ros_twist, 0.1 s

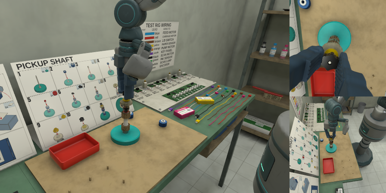R 611 139 984, 1 1 -100, -88 47 0, 24. Base. Camera 283 630 1248, 43 -80 -41, -87 -50 6

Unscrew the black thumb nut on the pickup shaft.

twist: {linear: {x: -0.001, y: -0.023, z: 0.000}, angular: {x: 0.03, y: -0.04, z: 2.18}}
gripper: {position: 0.018}
cmd_vel: {linear: {x: 0.000, y: 0.000}, angular: {z: 0.00}}
